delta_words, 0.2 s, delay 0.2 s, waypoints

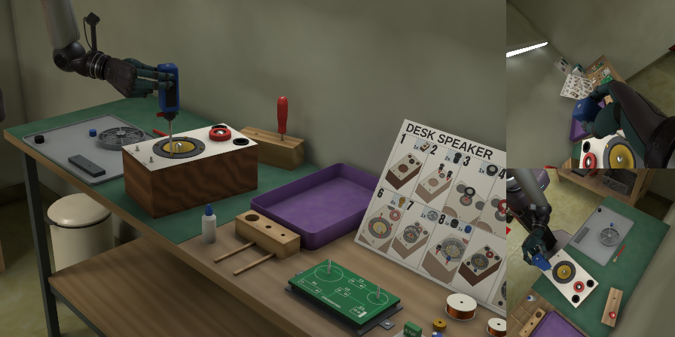R -198 486 1516, 93 21 29, 29 3 -96, 36, tips 13 22 124, 24 72 126, 6 73 126, -9 41 58, -20 39 54. Base. Camera 821, 0 43 90, 100 -1 0

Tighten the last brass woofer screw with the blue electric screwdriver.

R down 8 ccw 1 close 15t505534488i498480493m499480493r500500499l501500500 B500500500
